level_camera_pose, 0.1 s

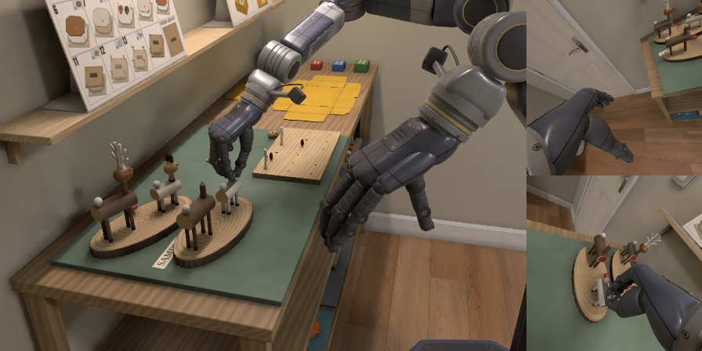R -77 460 922, -7 100 -4, -84 -8 -54, 2, tips 14 37 125, 24 54 126, 6 54 125, -10 42 58, -22 41 52. L 123 332 512, 0 100 0, 99 0 12, 96, tips 15 12 123, 21 -106 124, 4 -106 125, -13 -107 122, -28 -104 102. Base. Camera 565, -2 45 89, 100 3 0
R481615481493600496416492446002t500500500i500500500m500500500r500500500l500500500 L531583378500600500599500512096t500500500i500500500m500500500r500500500l500500500 B500500500

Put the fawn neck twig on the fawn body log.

R481615481493600496416492446000
